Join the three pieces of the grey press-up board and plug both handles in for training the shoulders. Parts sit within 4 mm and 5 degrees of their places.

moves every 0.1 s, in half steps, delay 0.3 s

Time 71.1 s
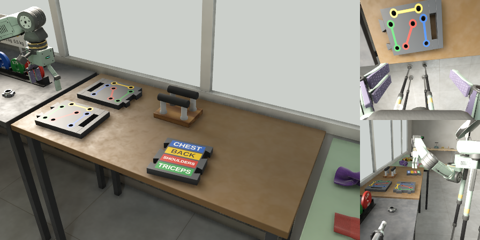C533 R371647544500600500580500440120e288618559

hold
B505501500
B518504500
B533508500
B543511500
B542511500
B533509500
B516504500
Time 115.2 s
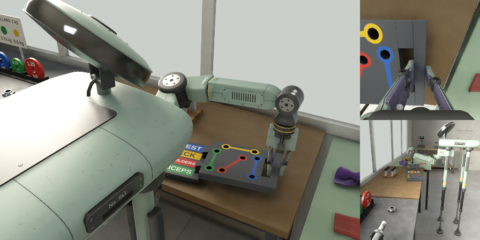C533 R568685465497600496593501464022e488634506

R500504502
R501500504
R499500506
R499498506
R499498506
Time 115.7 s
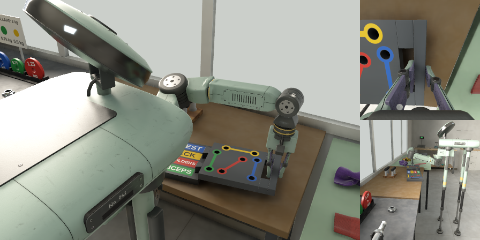C533 R568687465496600496593502464022e488635506

R501500506504500501500
R501502504506500501500
R498502498506500501500
R495502493504502501500
R493502491504504501500
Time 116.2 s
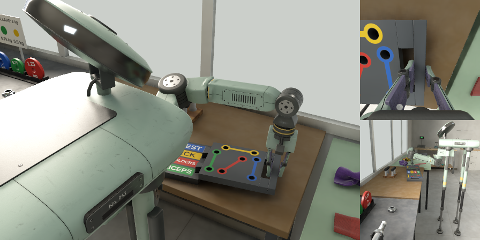C533 R568687467497600497594502465022e488635506

R493502491
hold
R498502500
R500504502
R500508502
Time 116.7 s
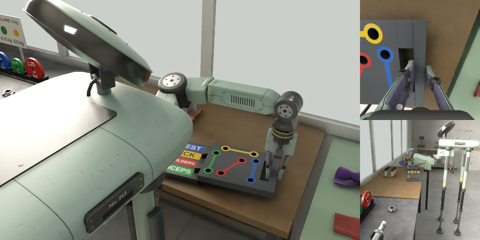C533 R567688465498600500593502463022e488635506

R500510500
R500512500500500500500
R500512500500500502500
R500512500
R500510500503500506500
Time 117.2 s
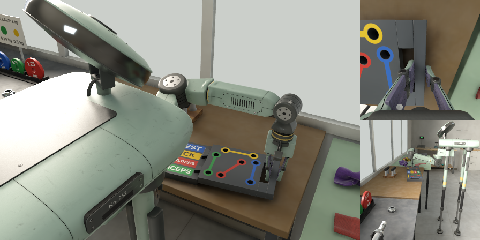C533 R567690465498600500593501463022e488636506

R500508500
hold
hold
R500502500500500498513
hold
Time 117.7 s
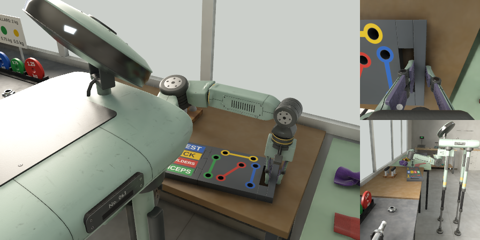C533 R567693465497600500593503464022e489637506

R500500500500500500500
R500496500
R500484500
R498470500
R493452507500498500500
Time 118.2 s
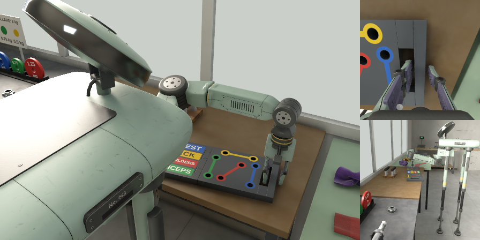C533 R567694465498600500593502464035e488637506

R483442521500496500518
R462446546500488500500
R441460571500480500500
R431472583500474500500
R429478585500470500500
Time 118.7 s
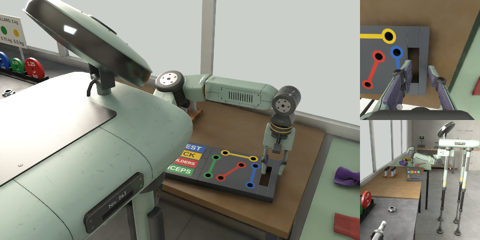C533 R565683468498600500594502466040e486633506

R429480585500466500500
R431480585500464500500
R431480583500464502500
R433480580500462502500
R433480580502460500500
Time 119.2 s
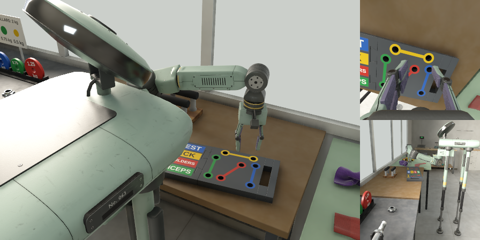C533 R547676490499600499600501492053e463631508

R434482578502462500500e437488483
R438482576502462500500
R440482573500462502500
R438482576500462500500
R438482576500462500500
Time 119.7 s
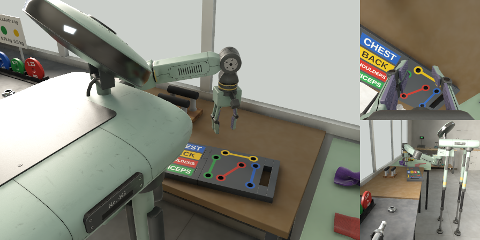C533 R530671512499600499597501526053e444629506

R434482578502460500500
R433482580502462502500
R429484585502462500500
R429488585502464500500
R429494585502464500500
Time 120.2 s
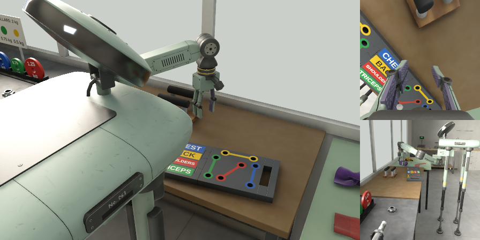C533 R514666532500600499582501558053e433628502

R428496587502466502500
R431498583500472500500
R441500571500480500500
R455502555502486502500
R467502539502490502500
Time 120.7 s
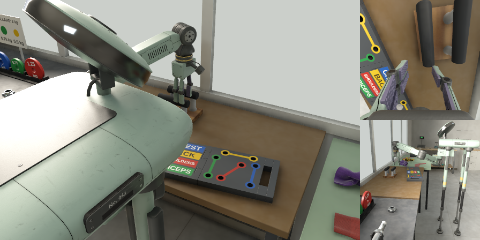C533 R495664554500600499559501581053e428627500

R485500520
hold
R502500502
hold
R500502500
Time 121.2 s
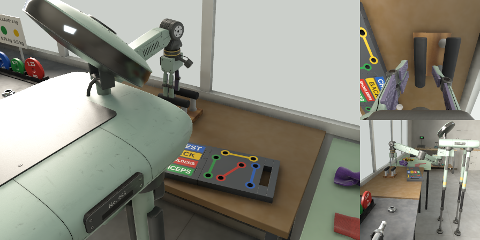C533 R486664565500600499551501586053e429628501

R500512498
R501526496
R502538498
R500542500
R498538500
R500532500
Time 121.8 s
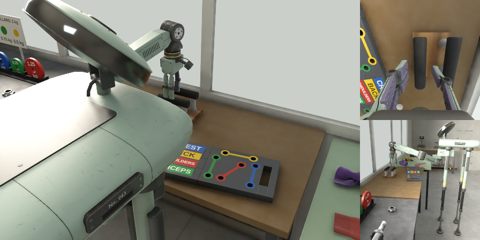C533 R487666565500600500551500586053e428629501

R500524500
R500516500500500500460
R500508500502500500460
R500504500502500500460
R500500500500500500460
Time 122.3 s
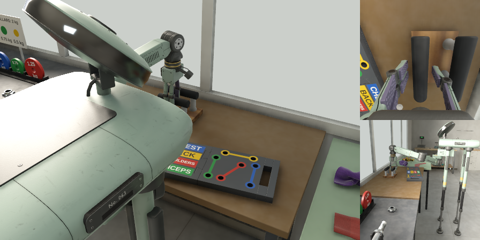C533 R486675565500600500551500586053e426634501

R500500500500500500461
hold
R500498500
R500490500
R500478500
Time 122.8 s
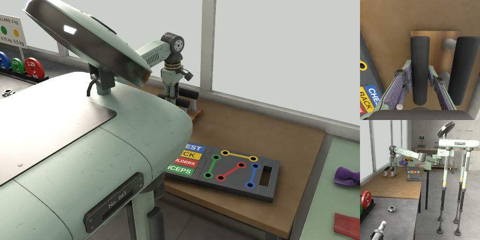C533 R486677565500600500551500586032e425634501

R500464500
R500456500
R500460500
R500468500
R502482500
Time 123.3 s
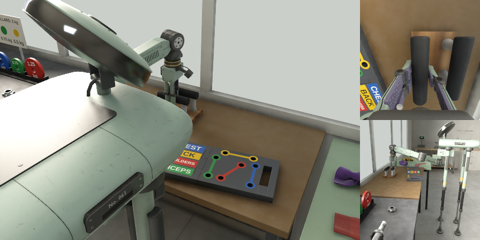C533 R486673565500600501551499586031e426632501

hold
hold
hold
R490500485498504500500
R479500467500508500500
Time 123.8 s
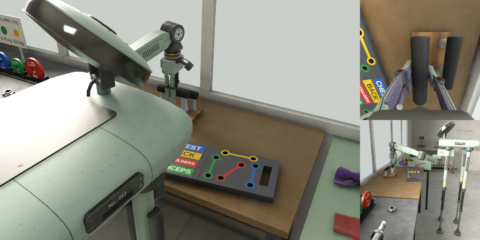C533 R487666565500600501551499586031e428629500

R464498447500516500500
R456498434500524500500
R453500426498530500500
R450500422498534500500
R453500426498536500500
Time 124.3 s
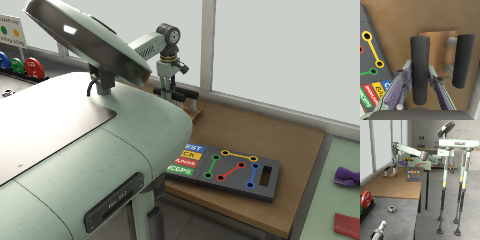C533 R481666557500600501558499581031e421629497

R453500428498538500500e441494444
R456500430498538500500e447482437
R456498432498536500500e451488438
R456498432498536500500
R453500428498538500500e452502434
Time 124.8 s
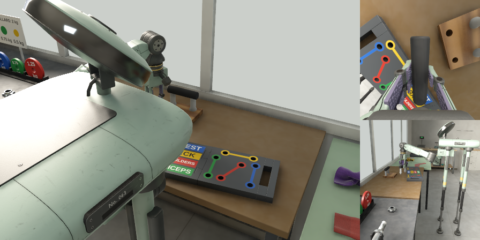C533 R469666538500600501580499559031e403631484

R453500424498538500500e452492422
R450500420498536500500e452500418
R451504424498530500500e459496415
R458510435498522500500e467498422
R471516454498514500500e476506445
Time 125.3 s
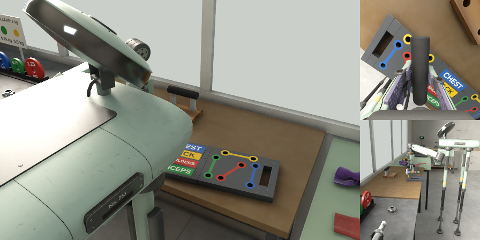C533 R457667519500600501595500530031e390629467

R484520476498508498500e486514474
R493516491
hold
hold
hold
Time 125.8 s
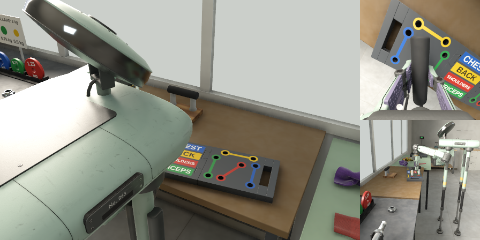C533 R448670507501600500599499515031e382631450

R500500502
R500504502
R500508500502500502500
R500510500
R500510500
R500510500
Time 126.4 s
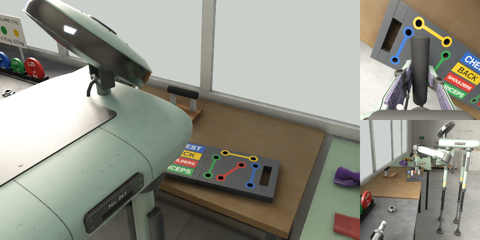C533 R448671507501600500599499515031e381631450

R500512500
R500512500
R500510500
R500510500
R500510500
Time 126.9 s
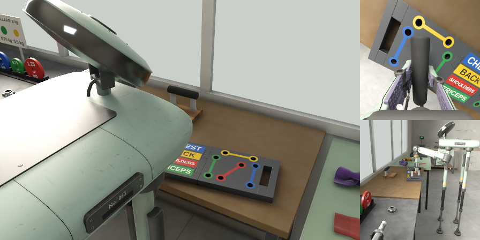C533 R448674507500600501599500515031e381633450

hold
hold
R500502500500500500521
hold
hold
R500496502
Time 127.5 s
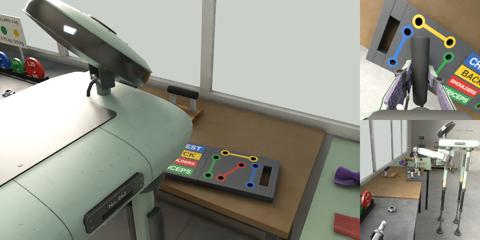C533 R448676507500600501599500515031e380634450

R500484502
R500470500
R500450500
R505438505
R521438531500494500500e527456531
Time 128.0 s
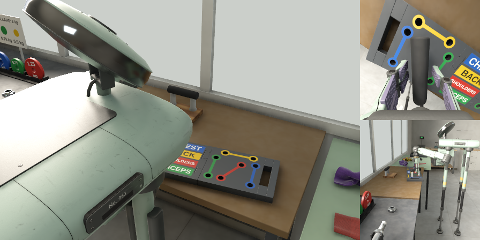C533 R448675507500600501599500515053e381633450

R537452559500486500500e542450555
R550474582498478500500e550468580
R555492589500474500500e552490592
R557502591500470500500e555500591
R555506591502468500500
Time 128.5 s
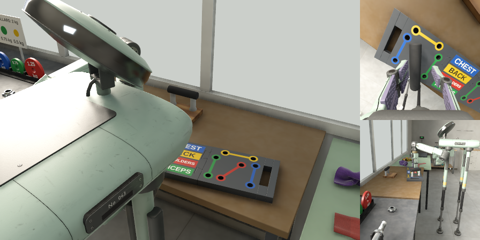C533 R451662511500600501598500518053e386624456

R558506593502464500500e564502580
R555506591502464500500e565502573
R555506587502464500500
R553506589502462500500
R555506591502462500500
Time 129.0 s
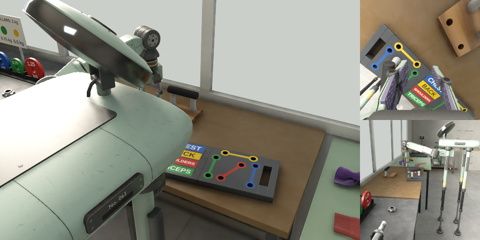C533 R467661537500600500589500545053e402623479

R556508593502464502500
R555508591502466502500
R555506591502468500500
R553506585502472500500
R547508576502478500500
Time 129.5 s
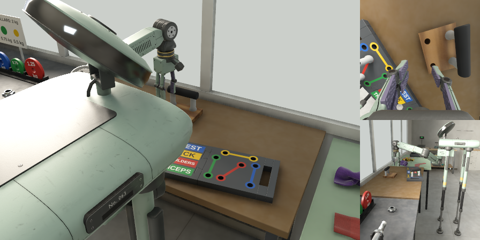C533 R482662560500600499570501572053e423622495

R537508559504486501500
R524506543504492501500
R514504524
R504504512502498500500
hold
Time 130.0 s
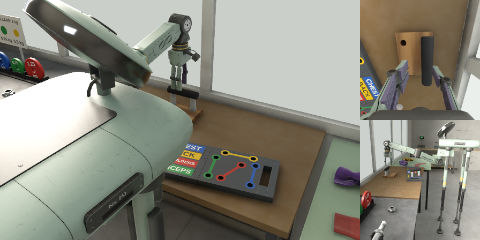C533 R495663579500600499553501585053e450626505

R498500500
R500502500
R500512498
R498526498
R498538500
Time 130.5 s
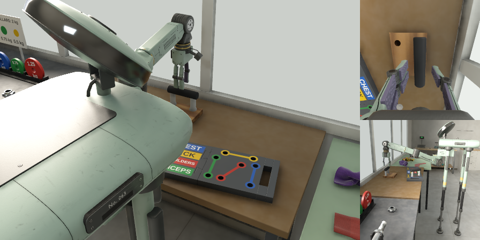C533 R497663583500600500551500586053e454627506

R500544500
R500540500
R500534500
R500522500
R500514500500500500460
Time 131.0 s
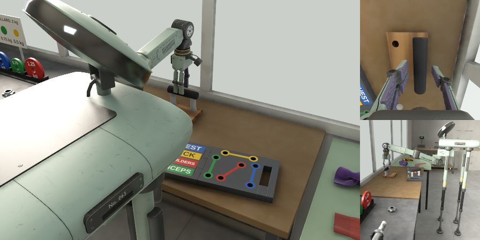C533 R496669583500600500551500586053e450629507

R500508500500500500460
R500504500500500500460
R500502500500500500460
R500500500500500500461
hold
